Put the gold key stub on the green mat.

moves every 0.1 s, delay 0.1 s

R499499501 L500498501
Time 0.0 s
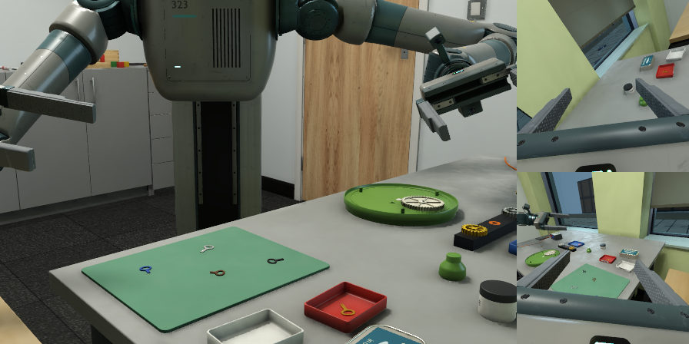C513 R443526407597514481478523405128e368548498 L581524435492518402408537514128e638503569

R505497500501502501500
R513493499502504504500
R527491497504509507500
R540491494506513510500 L499499502
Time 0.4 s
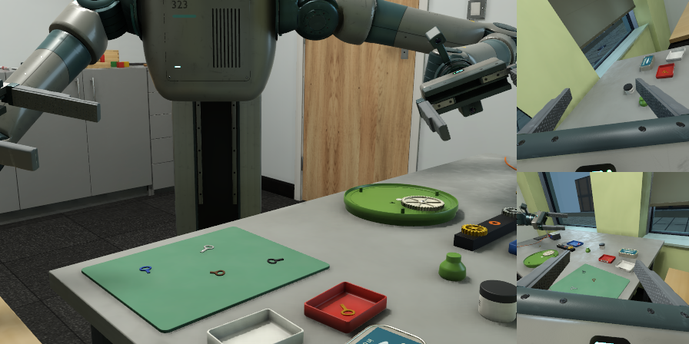C513 R445525407596517479476524406128e368548498 L581524435492518402408537514128e638502569

R551495494507516513500
R557499493508517514491e517491483
R560504494508518515500e525490479
R561508494509519515477e534490475
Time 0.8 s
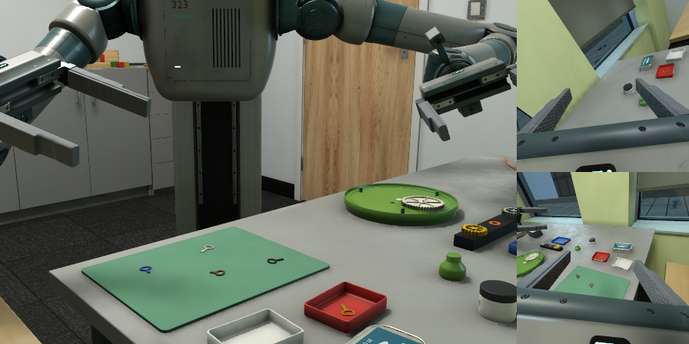C513 R461524404589532466458527414119e370546495 L581524436493518402408537514128e638502569

R560512494509519515500e541490474
R559514494509519515484
R558516494508519515500
R557518494508520516485
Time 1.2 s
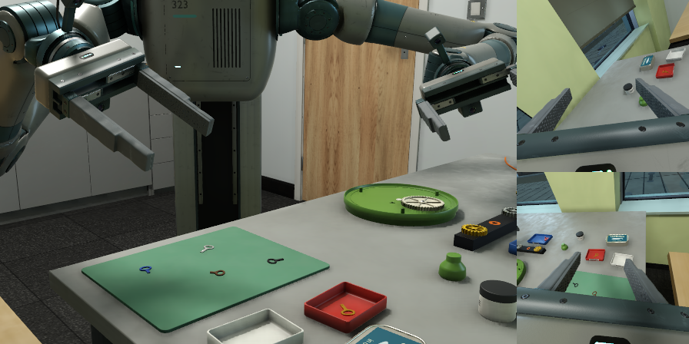C513 R480529402574549455437527427087e381543487 L581524436493518402408537514128e638502568

R556521494508520516500
R555522494509520516484
R554525494509519516500
R553527494509519516484
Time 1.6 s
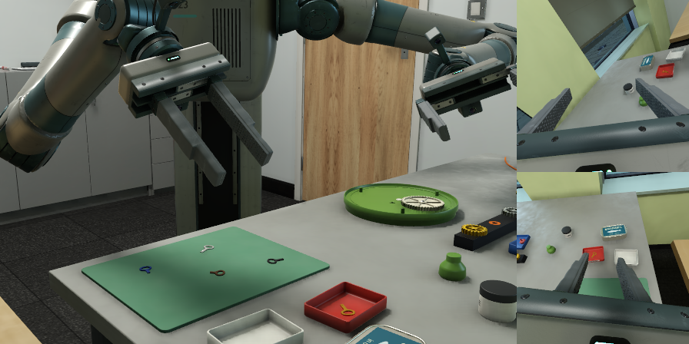C513 R497536399554565447420521444056e400538479 L581524436493518402408537514128e638502568

R552529494509519516500e572464483
R550532493508519516500e567452482
R543533492508518515500e559444483
R534532491507516513500e555447488
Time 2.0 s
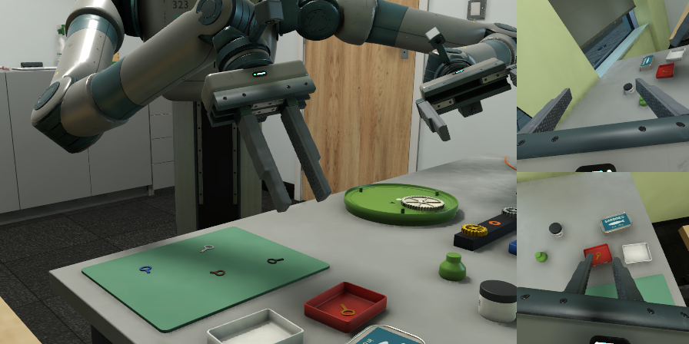C513 R514545396531578446408511463040e423528473 L581524436493518402408537514128e638502568

R523529491506513511500e547453493
R514525491505511508500e539463497 L499498501
R506518493503507506500e528474499
hold
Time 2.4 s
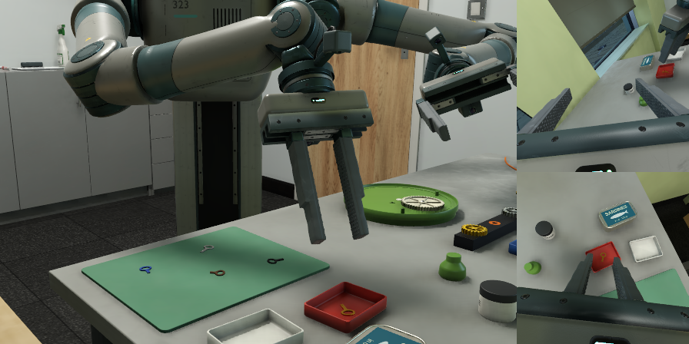C513 R522555393514584448403502477040e438513469 L581524436493518402408537514128e638502568

R500504499
hold
hold
hold
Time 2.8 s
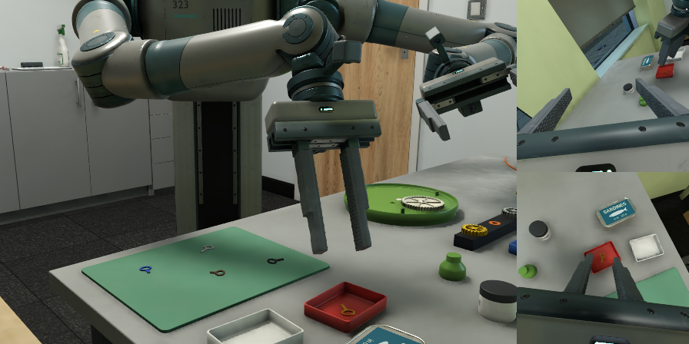C513 R523557392511585448402500479040e441510469 L581524436492518402408537514128e638502568

hold
hold
R499498501
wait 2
R500505494500500500470e505495501
R501514488e509492501
R501523484500499500500e513496503
R501528485e515501505
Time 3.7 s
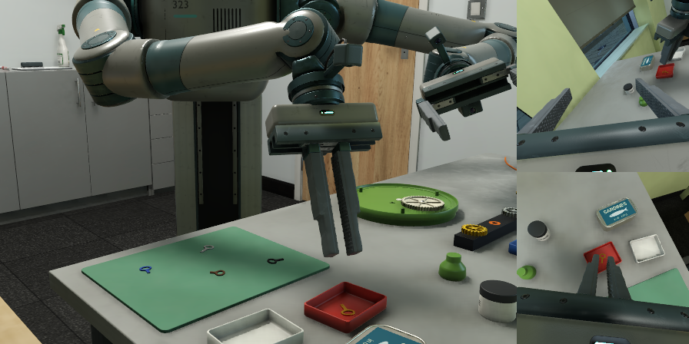C513 R523558391511585448402500479010e442509469 L581524436492518402408537514128e638502568

R501528490
R500525495
R499519498
R499514500
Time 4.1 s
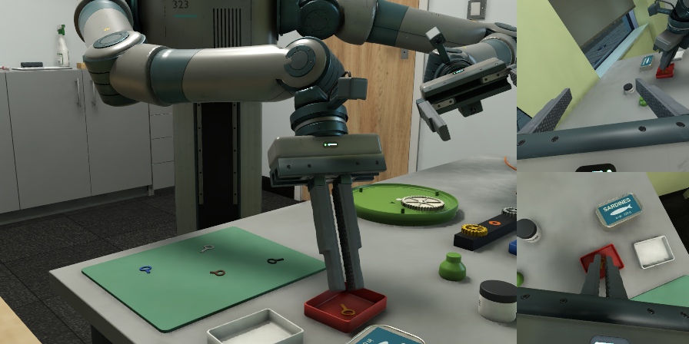C513 R523567387511585449402500478010e446510470 L581524435492518402408537514128e638502568

R499509501
hold
hold
hold
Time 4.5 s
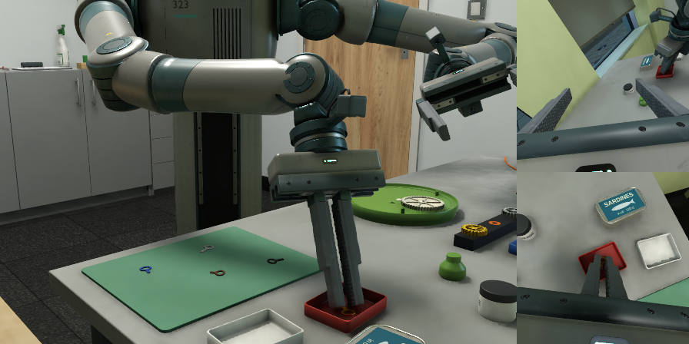C513 R523571386511585448402500478010e446511471 L581524436492518402408537514128e638502568

R499500501500500500497
hold
hold
R499500501500500500497
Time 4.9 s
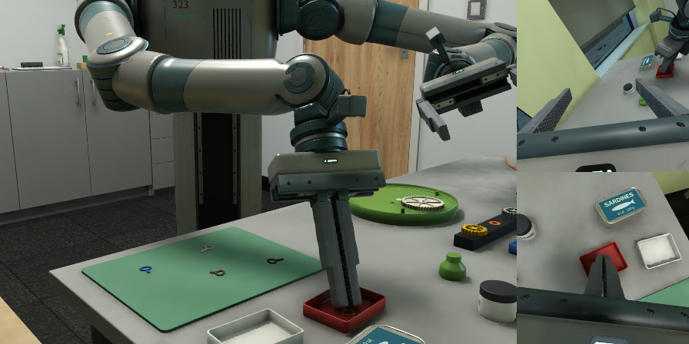C513 R524571387511585448402500478004e446511471 L581524436492518402408537514128e638502568

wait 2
R498497501
R498491502
R497483502500500500508
R497476503
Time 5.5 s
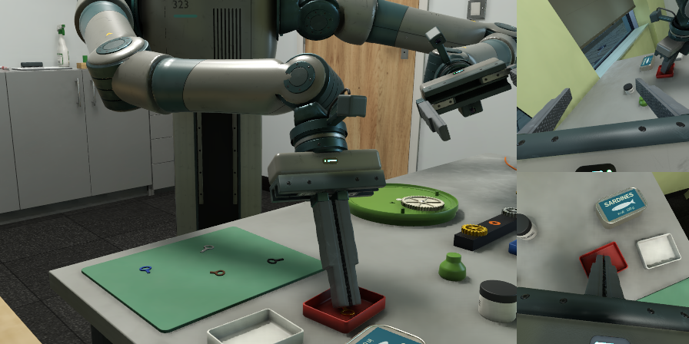C513 R523571387511585448402500478003e446511471 L581524435492518402408537514128e638502568

R496474504
R494476506
R493480505
hold
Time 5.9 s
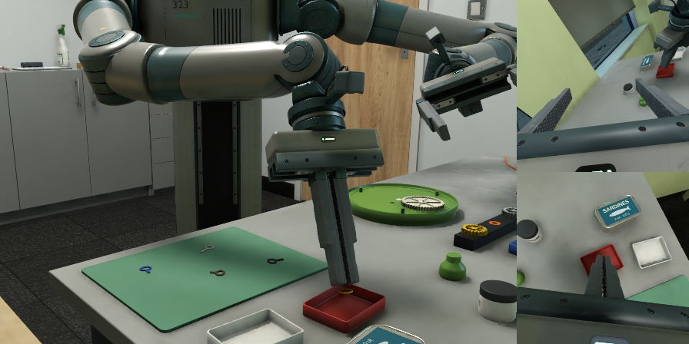C513 R523564387512585448402500478003e443509469 L581524436492518402408537514128e638502568

R497493503
hold
hold
hold
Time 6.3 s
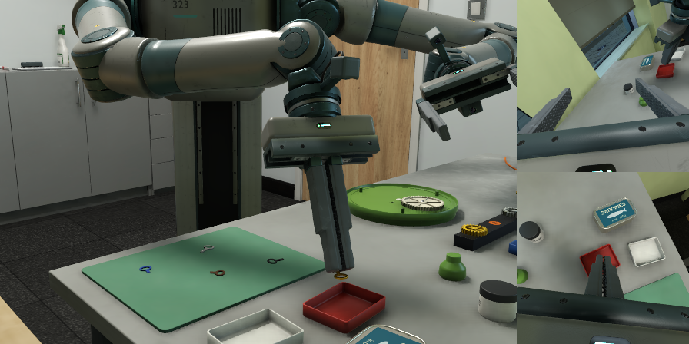C513 R522561388511585448402500478003e441508469 L581524436492518402408537514128e638502568

R492494507
R483489515
R470488527
R459491537
R453500543
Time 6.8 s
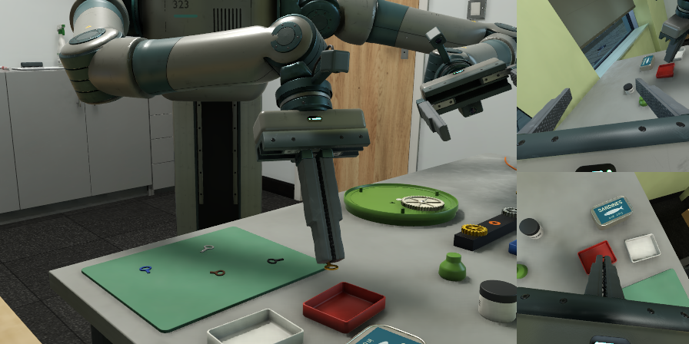C513 R518558392511584448402500478003e435509467 L581524435492518402408537514128e638502568

R453510543501500500500
R460519537
R470525528
R480525519
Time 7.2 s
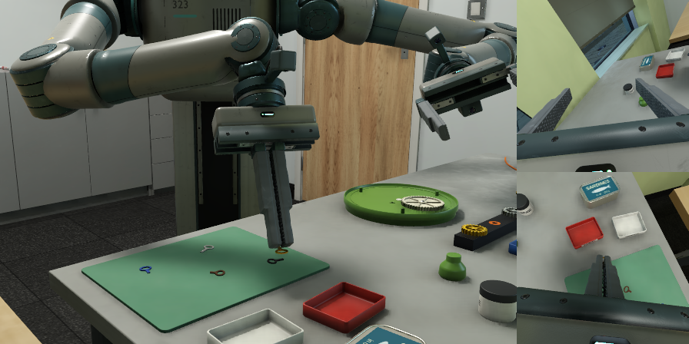C513 R504560404512584447403500478003e417515467 L581524436492518402408537514128e638502568

R488524512
R493519507
R496515504
R498509502
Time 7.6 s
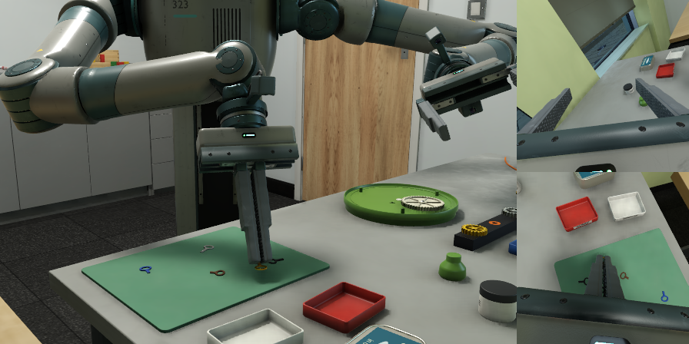C513 R500568409512585448402500478003e411520469 L581524436492518402408537514128e638502568

hold
hold
hold
hold
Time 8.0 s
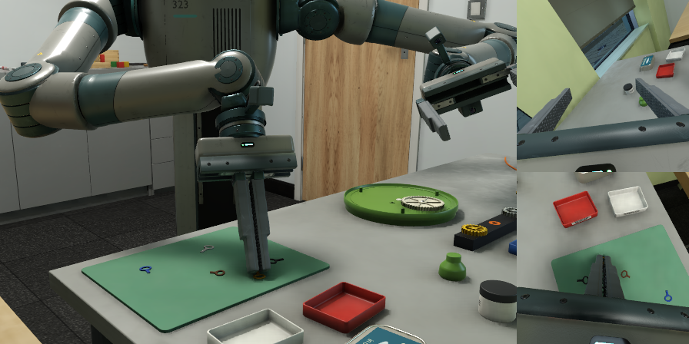C513 R499570409512585448402500478003e411522469 L581524435492518402408537514128e638502568

R499499501500500500511
hold
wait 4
R499494501
R499486502
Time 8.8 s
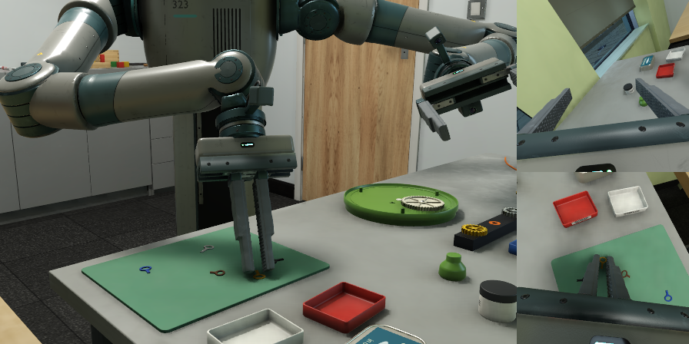C513 R499570409512585448402500478014e411522469 L581524436492518402408537514128e638502568

R498473506
R497460511
R495451518500500500529
R494447523
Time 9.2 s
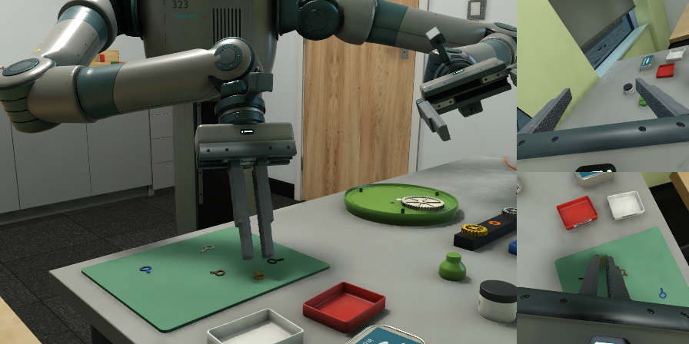C513 R499564410512585448402500478014e410519468 L581524435492518402408537514128e638502568

R493451526500500500540
R494459524500500500517
R495471519
hold
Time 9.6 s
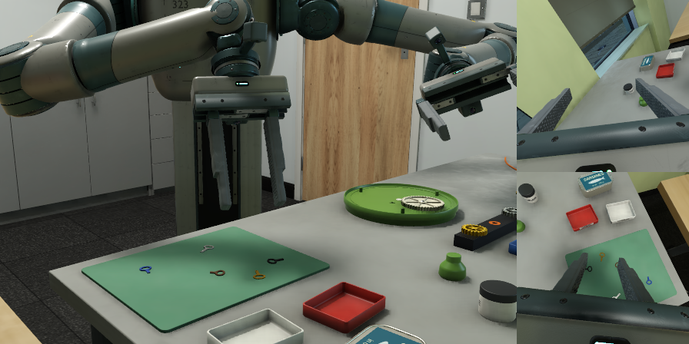C513 R497549417512585448403500478060e408512466 L581524436492518402408537514128e638502568

R498492506
hold
hold
hold
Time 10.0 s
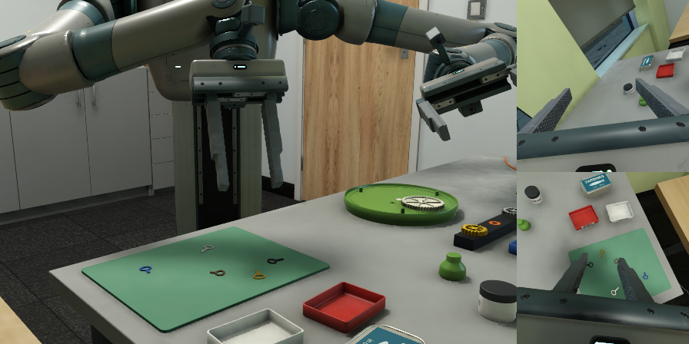C513 R497545420512585448402500478060e408511466 L581524435492518402408537514128e638502568

hold
hold
hold
hold
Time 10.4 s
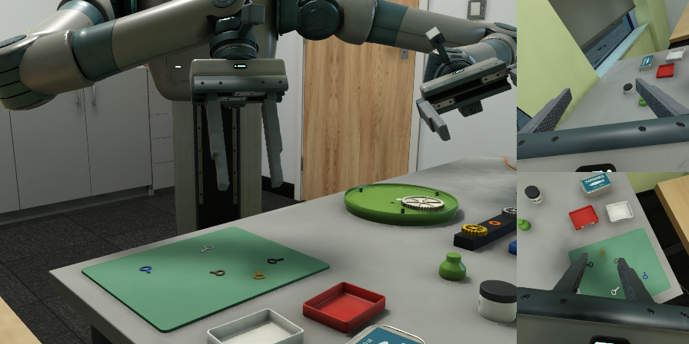C513 R497545420512585448402500478060e408511466 L581524435492518402408537514128e638502568

hold
hold
hold
hold
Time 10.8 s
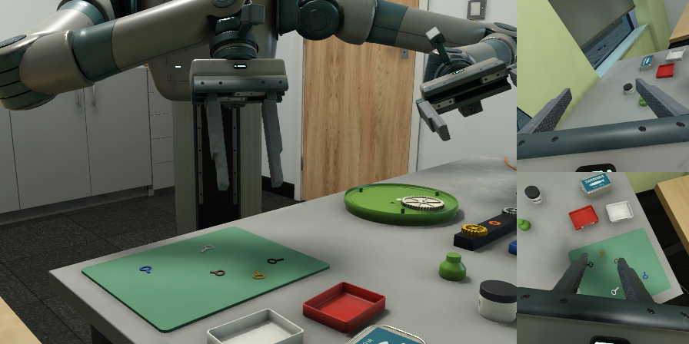C513 R497545420512585448402500478060e408511466 L581524435492518402408537514128e638502568

done
